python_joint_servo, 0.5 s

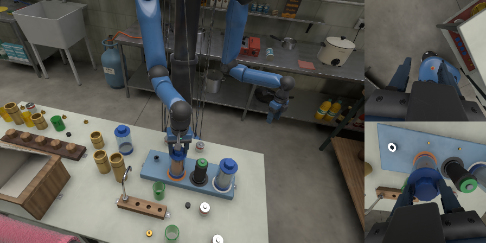R joints -13 25 81 0 -106 -168, 569 -107 219, 0 0 -100, 0 100 0, 54. L joints 43 -4 106 2 -98 -17, 341 451 151, 8 3 -100, 43 -90 0, 56. Torso joints 841. Base. Camera 1099 -192 925, -70 12 -70, 12 99 6
right.servo_j([-0.219, 0.433, 1.415, 0.001, -1.849, -2.927])
right.gripper.move(0.054)
left.servo_j([0.753, -0.062, 1.852, 0.030, -1.707, -0.304])
left.gripper.move(0.056)
torso.move(0.841)
base.move(0.000, 0.000, 0.000)

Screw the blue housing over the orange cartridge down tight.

right.servo_j([-0.216, 0.432, 1.418, 0.003, -1.851, -2.894])
right.gripper.move(0.033)
left.servo_j([0.752, -0.063, 1.854, 0.030, -1.707, -0.303])
